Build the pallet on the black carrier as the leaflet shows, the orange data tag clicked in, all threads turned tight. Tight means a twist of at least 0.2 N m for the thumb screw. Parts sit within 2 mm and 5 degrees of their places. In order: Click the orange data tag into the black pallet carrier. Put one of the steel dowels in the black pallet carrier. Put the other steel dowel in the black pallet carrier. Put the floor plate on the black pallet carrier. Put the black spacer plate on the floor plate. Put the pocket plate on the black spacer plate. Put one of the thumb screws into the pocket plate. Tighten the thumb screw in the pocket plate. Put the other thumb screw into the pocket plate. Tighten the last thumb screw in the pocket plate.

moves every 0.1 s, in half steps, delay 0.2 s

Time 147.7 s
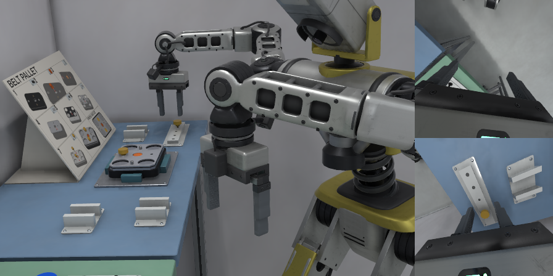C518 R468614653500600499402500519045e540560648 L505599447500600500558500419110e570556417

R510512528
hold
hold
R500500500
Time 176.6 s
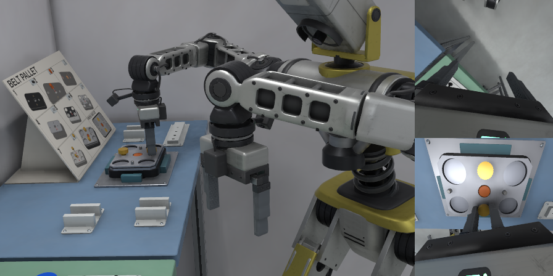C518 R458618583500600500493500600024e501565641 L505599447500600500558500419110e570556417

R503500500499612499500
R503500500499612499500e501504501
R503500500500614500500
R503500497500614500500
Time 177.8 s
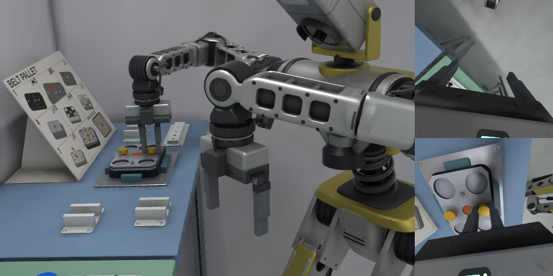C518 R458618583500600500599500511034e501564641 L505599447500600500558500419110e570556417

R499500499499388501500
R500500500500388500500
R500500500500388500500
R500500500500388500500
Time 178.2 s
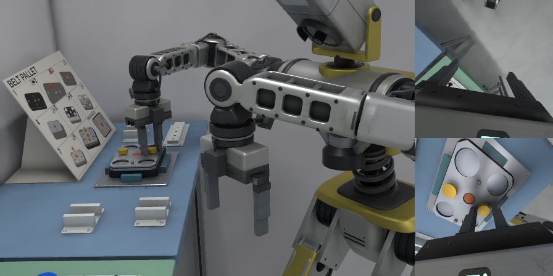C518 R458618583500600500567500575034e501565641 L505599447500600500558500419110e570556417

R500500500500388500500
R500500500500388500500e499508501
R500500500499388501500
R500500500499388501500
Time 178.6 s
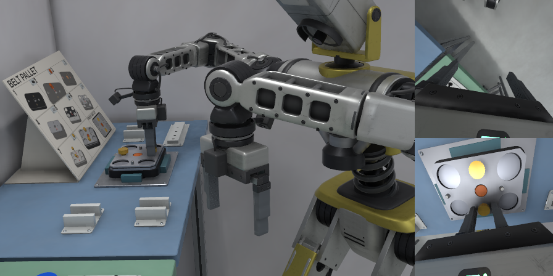C518 R458618583500600500489500599034e501565641 L505599447500600500558500419110e570556417

R500500500501388501500
R500500500501388501500
R500500500500388500500
R500500500500388500500
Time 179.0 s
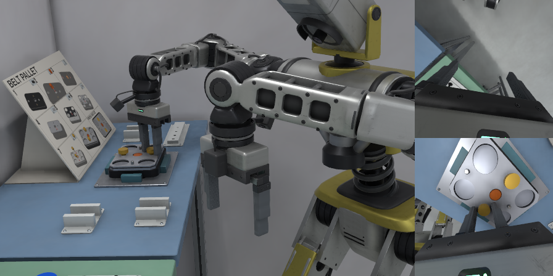C518 R458618583500600500413500550034e501565641 L505599447500600500558500419110e570556417

R500500500500402500486e499506499
R500500500500480500500
R501500501500564500500
R500500500500604500500
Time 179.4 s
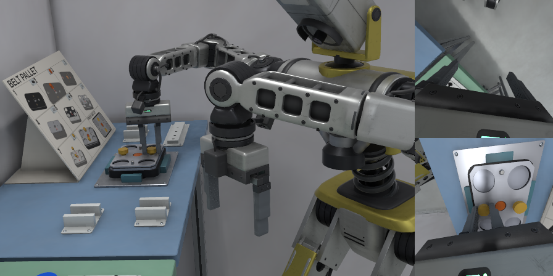C518 R458618583500600500400500497024e501566641 L505599447500600500558500419110e570557417

R500500500499612499494
R500500500499614499500e499500499
R501500501499612499500
R501500501500612500500
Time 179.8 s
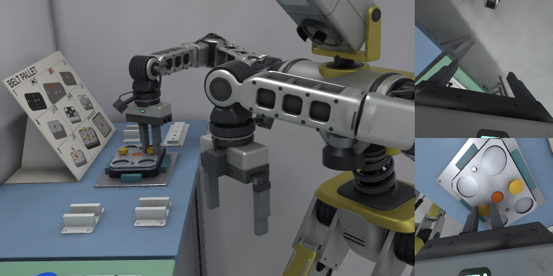C518 R458618583500600500428500569024e501565641 L505599447500600500558500419110e570556417

R503500500500614500500
R501500499499614499500e499502499
R500500500499614499500
R500500500500614500500
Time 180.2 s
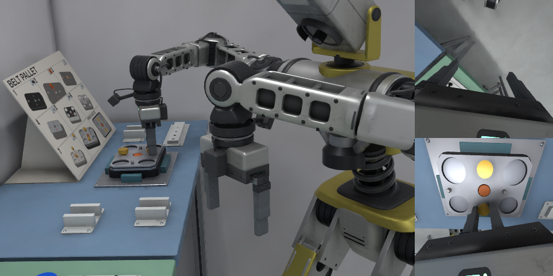C518 R459618583500600500503500600024e501565641 L505599447500600500558500419110e570556417

R499500501500614500500
R499500501500614500500e497502497
R499500501500616497500
R501500501499616499500
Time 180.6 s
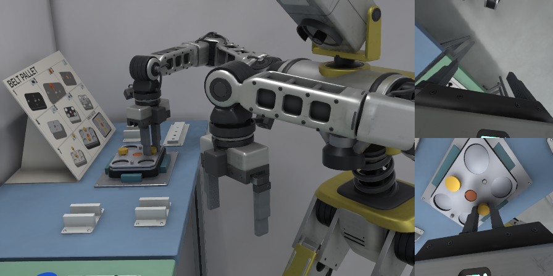C518 R458618583499600500576501565025e501565641 L505599447500600500558500419110e570556417

R501500501500606500500
R501500501501568499500
R501500501501526499500
hold
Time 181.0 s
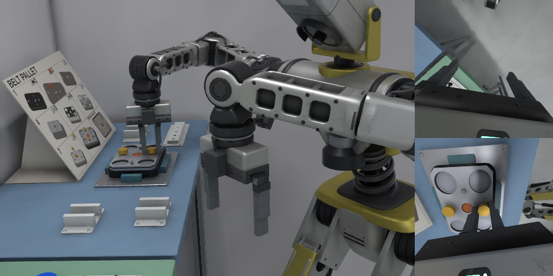C518 R458618583500600500600500501024e501564641 L505599447500600500558500419110e570556417

hold
R501500501500500500521
hold
hold
hold
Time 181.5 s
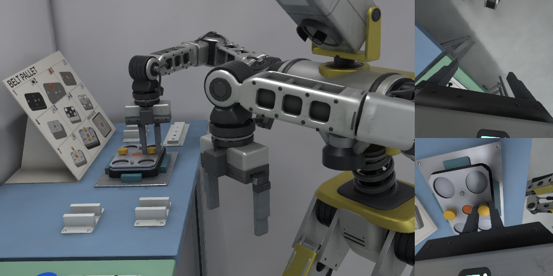C518 R458618583500600500600500498043e501564641 L505599447500600500558500419110e570556417

R500498500
R500478500
R501454499500500500540
R511426497500500500540e491514498
R521408497500500500540e491512498
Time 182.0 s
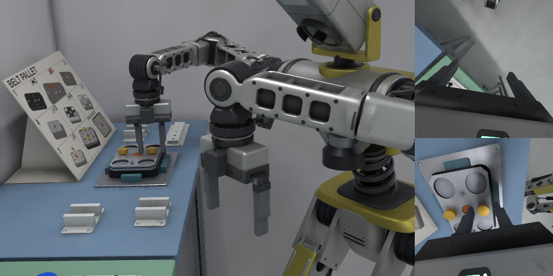C518 R458615583500600500600500498045e501564641 L505599447500600500558500419110e570556417

R537404498500498500529e493502496
R547412496e496488496
R541430496e496486496
R530452497e494488495
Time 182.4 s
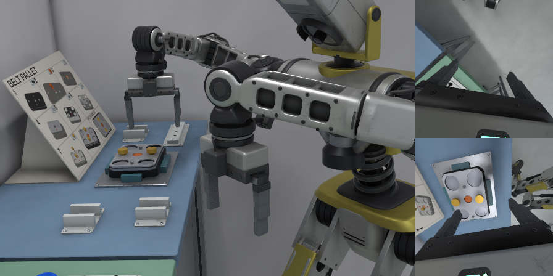C518 R464596582499600499600501499110e500565641 L505599447500600500558500419110e570556417

R517476499e497494497
Re499498499
R500500500
hold
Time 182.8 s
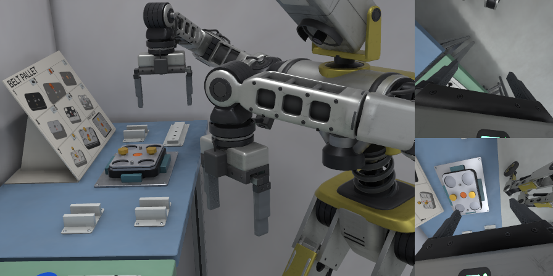C518 R470587582500600500600500499110e499563640 L505599447500600500558500419110e570556417

hold
hold
hold
hold
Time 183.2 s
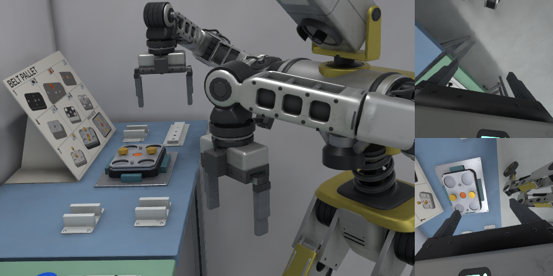C518 R470587582500600500600500499110e499563640 L505599447500600500558500419110e570556417

hold
hold
hold
hold
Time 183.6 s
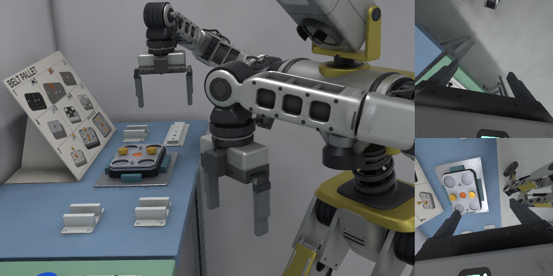C518 R470587582500600500600500499110e499563640 L505599447500600500558500419110e570556417

done
